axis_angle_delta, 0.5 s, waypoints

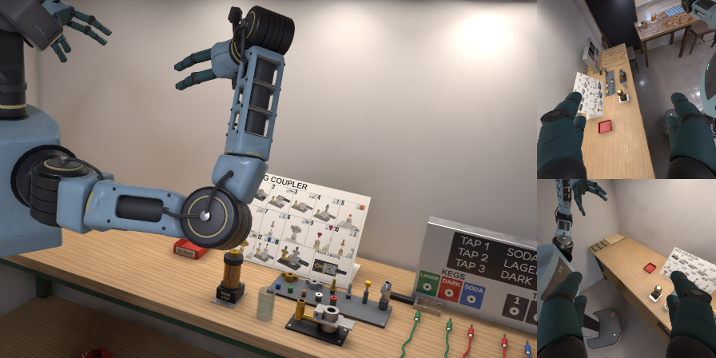R 368 -198 1549, 12 86 -50, 98 -18 -6, 112, tips 19 -66 131, 19 66 131, -19 66 131, -19 -66 131. L 295 287 1542, 45 -65 -61, -89 -36 -28, 112, tips 19 66 131, 19 -66 131, -19 -66 131, -19 66 131. Base. Camera -214 -1110 1730, 60 73 -33, 79 -60 11

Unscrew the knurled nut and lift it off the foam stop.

right position: 0.7 -0.1 -0.2; rotation: -0.05 1.00 0.08 0.2
left position: 0.6 -0.1 -0.1; rotation: 0.06 1.00 0.03 0.2
base: 8.9 0.0 6.6
